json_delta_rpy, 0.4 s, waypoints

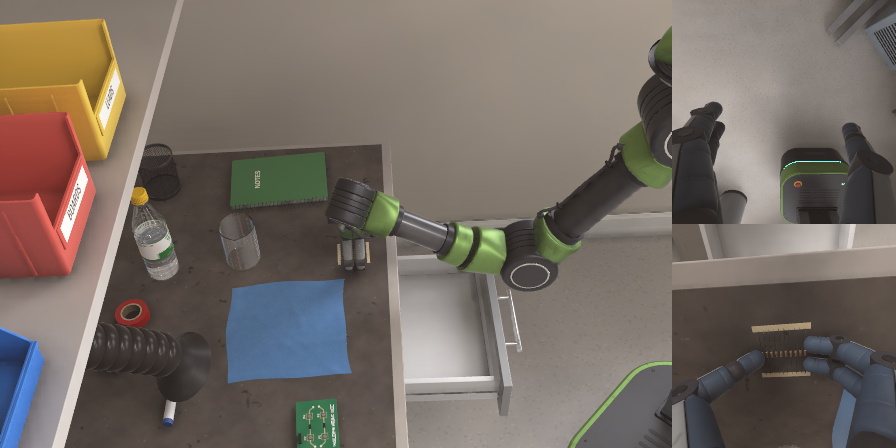R 370 -670 782, -2 -4 -100, 68 73 -4, 38, tips 0 -28 130, 12 27 130, -12 26 130. L 710 222 640, 9 -1 -100, -9 -100 0, 126, tips 0 75 145, 12 -74 147, -12 -74 147. Camera 1087 132 1976, -45 -53 -72, -71 70 -7

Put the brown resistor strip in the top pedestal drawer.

{"right": {"position": {"x": -0.7, "y": 0.1, "z": -6.3}, "rotation": {"roll": 0.1, "pitch": 0.2, "yaw": 0.0}, "grip": 0.15, "thumb": {"thumb_x": 0.0, "thumb_y": 5.6, "thumb_z": -1.8}, "index": {"index_x": 0.0, "index_y": -4.2, "index_z": -0.4}, "middle": {"middle_x": 0.0, "middle_y": -2.8, "middle_z": -0.7}}, "left": {"position": {"x": 0.1, "y": -0.4, "z": 0.1}, "rotation": {"roll": 0.1, "pitch": 0.0, "yaw": 0.0}}}
